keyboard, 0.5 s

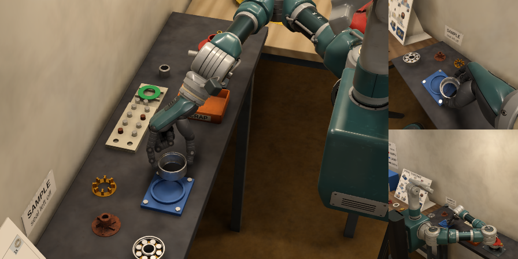R -44 967 972, 7 90 -43, -99 0 -16, 39, tips 16 9 125, 15 81 125, 6 45 63, -10 42 56, -22 42 51. Camera 1025, 0 67 74, 100 -1 0

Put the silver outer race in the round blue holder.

> a5 f5 s32 e1 x15 ring -1 2 -1
